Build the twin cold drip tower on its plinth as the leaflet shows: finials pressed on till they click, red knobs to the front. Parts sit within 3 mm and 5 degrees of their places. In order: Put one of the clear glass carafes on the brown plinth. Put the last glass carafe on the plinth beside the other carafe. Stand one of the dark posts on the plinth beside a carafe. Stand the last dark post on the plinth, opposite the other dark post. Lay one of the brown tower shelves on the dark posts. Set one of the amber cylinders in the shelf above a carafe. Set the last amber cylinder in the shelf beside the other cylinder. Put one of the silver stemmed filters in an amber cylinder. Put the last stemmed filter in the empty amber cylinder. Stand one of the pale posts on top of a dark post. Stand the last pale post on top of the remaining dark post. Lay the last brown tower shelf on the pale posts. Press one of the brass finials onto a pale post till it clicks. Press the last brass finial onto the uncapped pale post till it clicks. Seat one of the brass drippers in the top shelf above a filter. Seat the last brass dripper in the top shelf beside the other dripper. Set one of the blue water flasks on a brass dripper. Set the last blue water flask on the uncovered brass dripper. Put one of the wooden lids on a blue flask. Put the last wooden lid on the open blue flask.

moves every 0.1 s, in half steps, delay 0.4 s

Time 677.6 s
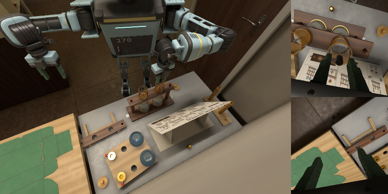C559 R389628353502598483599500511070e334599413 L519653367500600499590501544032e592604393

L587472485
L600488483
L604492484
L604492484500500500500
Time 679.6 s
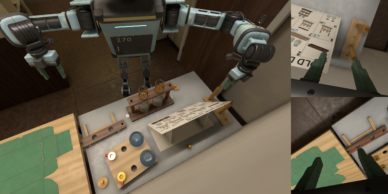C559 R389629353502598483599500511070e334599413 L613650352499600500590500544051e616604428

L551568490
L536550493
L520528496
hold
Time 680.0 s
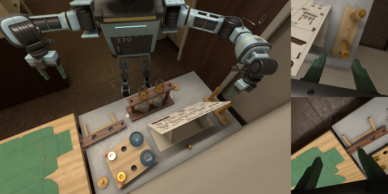C559 R389628353502598483599500511070e334599413 L627666349500600501590500544051e615609425

L499500498
hold
hold
hold
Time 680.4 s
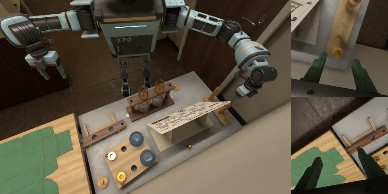C559 R389628353502598483599500511070e334599413 L632673348500600500590500544051e614612423

L497526497
L494552494
L494568495e494518487
L499566496
L502556499
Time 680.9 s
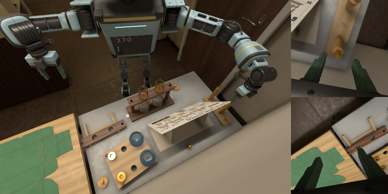C559 R389628353502598483599500511070e334599413 L632675348500600500590500544051e613612422

L500544500
L500524500
hold
L500500500
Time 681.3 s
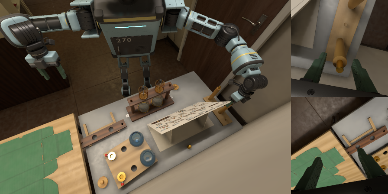C559 R389629353502598483599500511070e334599413 L631689347500600500590500544051e612617420

L501500502500498500460
L501500502500498500460
L500500500500500500460
L500500500500502500464
hold
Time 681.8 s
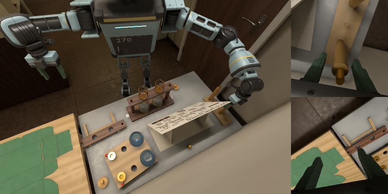C559 R389628353502598483599500511070e334599413 L631692347500600500590500544051e611618419

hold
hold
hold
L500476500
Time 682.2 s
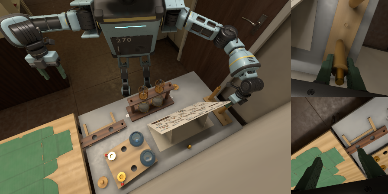C559 R389628353502598483599500511070e334599413 L631692347500600500590500544025e611618420

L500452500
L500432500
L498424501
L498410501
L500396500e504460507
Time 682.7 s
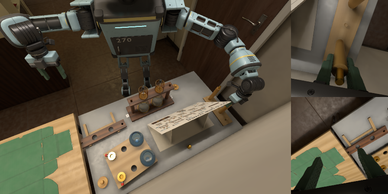C559 R389628352502598483599500511070e334599413 L631687347500600500590500544025e612616421

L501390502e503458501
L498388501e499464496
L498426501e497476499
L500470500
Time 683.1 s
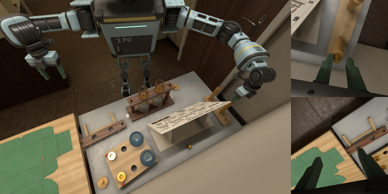C559 R389628353502598483599500511070e334599413 L631668347500600500590500544015e614609423

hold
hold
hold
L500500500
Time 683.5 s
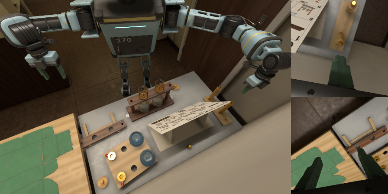C559 R389629353502598483599500511070e334599413 L631652347500600500590500544000e614604422

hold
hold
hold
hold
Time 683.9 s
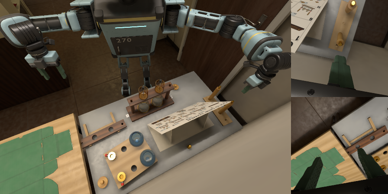C559 R389628353502598483599500511070e334599413 L631652347500600500590500544000e614604422

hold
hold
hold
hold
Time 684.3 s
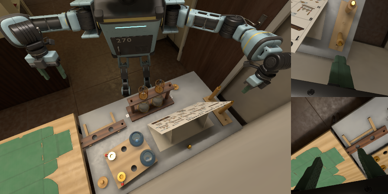C559 R389628353502598483599500511070e334599413 L631652347500600500590500544000e614604422

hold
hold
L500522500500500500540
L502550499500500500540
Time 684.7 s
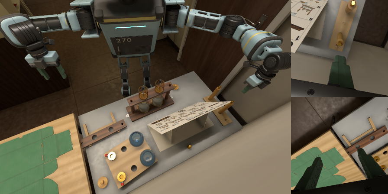C559 R389628353502598483599500511070e334599413 L631652347500600500590500544000e614604422

L502574499500500500540
L502582499500500500531
L502574499
L502554499
L500528500
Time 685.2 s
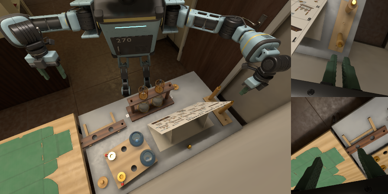C559 R389629353502598483599500511070e334599413 L631659347500600500590500544027e614607422

hold
hold
hold
L500526500
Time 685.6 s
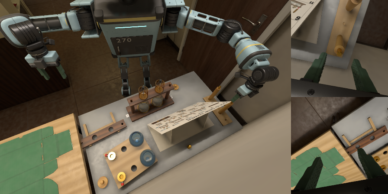C559 R389628353502598483599500511070e334599413 L631673347500600501590500544050e613612422

L500552500498500501500
L500566500
L502566499e494516494
L500558500
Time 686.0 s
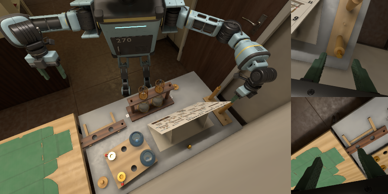C559 R389628353502598483599500511070e334599413 L631675347500600500590500544050e613612422

L500542500
L500524500
hold
L500500500
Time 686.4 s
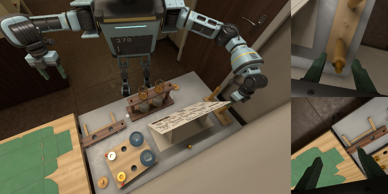C559 R389628353502598483599500511070e334599413 L631689348500600500590501544050e612616421

L500500500499500498460
L500500500499498498460
L500500500500498500460
L500500500500500500470
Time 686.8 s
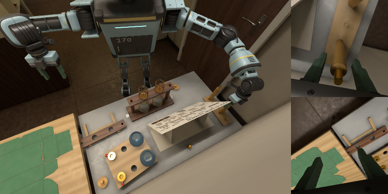C559 R389628353502598483599500511070e334599413 L631692348500600499590501544050e612618420

L500500500
hold
hold
hold
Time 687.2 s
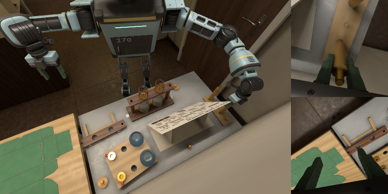C559 R389628353502598483599500511070e334599413 L631692348500600499589500545025e612618420

L500476500
L500450500
L500432500
L499426503
L501408502
L501396502
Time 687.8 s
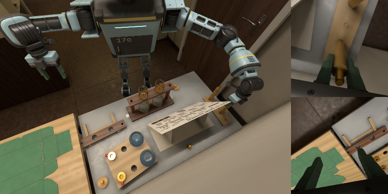C559 R389629352502598483599500511070e334599413 L631688347500600499590500545025e613616421

L498388501501502502500e502460499
L498388501e498458494
L498390501e496462493
L498388501e493464490
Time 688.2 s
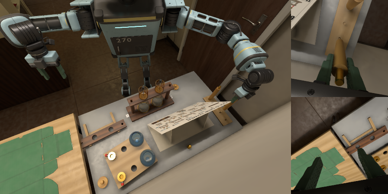C559 R389628353502598483599500511070e334599413 L632671348501600499589500545025e614610423

L490392501e490464482
L479392498e488458483
L454406500
L430422499
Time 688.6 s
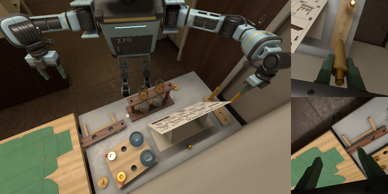C559 R389629353502598483599500511070e334600413 L631646348500600499590500544025e613602422

L410444499
L396470497
L390488497e497484497
L390498497e496484493
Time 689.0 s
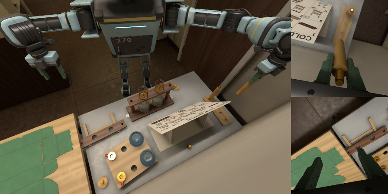C559 R389629353502598483599500511070e334599413 L624625347500600499590500544025e611594420

L388500498e491490484
L387504496e486494475
Re500500500 L387498494e479476475
L386500497e476474472
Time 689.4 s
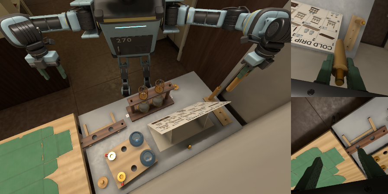C559 R389628352502598482599500511070e334599413 L602619347501600499590500544025e610591419

L386500498500500500500e471482463
L388500498e468488458
L387500496e460484452
L387500496e455484451
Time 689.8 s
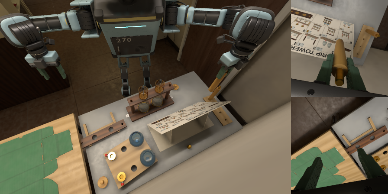C559 R389628353502598483599500511070e334600413 L578619346500600499590500544025e606588413

L390502497e451482453
L388500498
L388496498
L388502498
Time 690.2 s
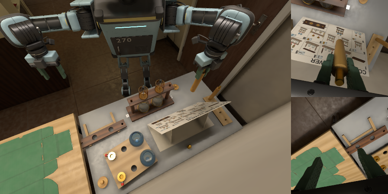C559 R389628353502598482599500511070e334600413 L554619346501600499590500544025e598585403

L387500496
L387500496500500500500e421482456
L388500498e418482461
L388498498e416484466
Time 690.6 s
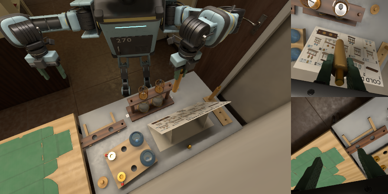C559 R389629353502598483599500511070e334600413 L530619345500600499590500544025e585581393

L388500498
L390504497
L390512497
L396528497
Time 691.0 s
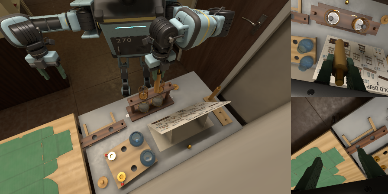C559 R389628353502598483599500511070e334599413 L505619345500600499590500544025e567578384

L415556498e427518483
L436578497
L466578498
L487564498
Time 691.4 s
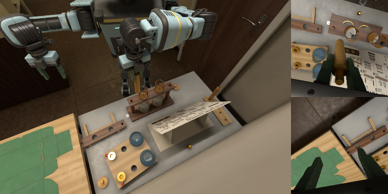C559 R389628353502598483599500511070e334600413 L482621344500600499590500544025e547579378

L497538499
hold
hold
hold
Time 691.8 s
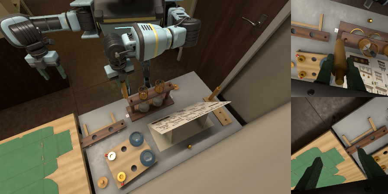C559 R389629352502598483599500511070e334600413 L470636344500600499590500544025e540586376

L522502510
L541504516
L536512516
L520518510
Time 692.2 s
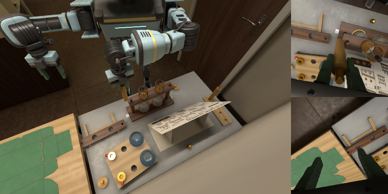C559 R389628353502598483599500511070e334600413 L470639344500600499590501544025e541586375

L506522505501500497500
L500518500
L500512500
L502504499
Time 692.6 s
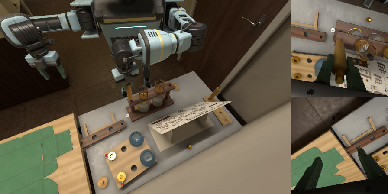C559 R389628353502598483599500511070e334600413 L476641347500600499590501544025e548588376

hold
hold
L500512500
L500524500e500502500
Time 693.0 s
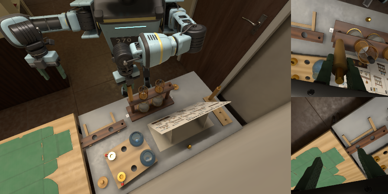C559 R389629353502598483599500511070e334600413 L476644347501600499590500544025e548589375

L500526500e502508499
L500516500e497504499
L500510500e502506499
hold
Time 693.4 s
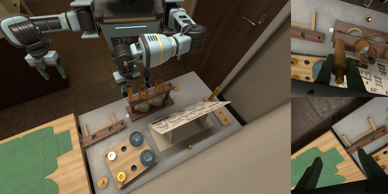C559 R389628353502598483599500511070e334600413 L476647347501600499590500544025e548590375

hold
hold
L500500500500500500517
hold
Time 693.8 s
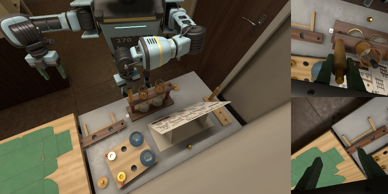C559 R389629353502598483599500511070e334600413 L476649347501600499590500544025e548591375

hold
hold
hold
hold
L500472500
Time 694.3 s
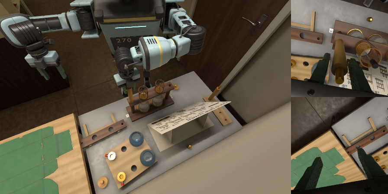C559 R389629353502598483599500511070e334600413 L476649347501600499590500544042e548591375

L500444500
L503426501
L508422504
L530426507e521458514
L554430512500500500508
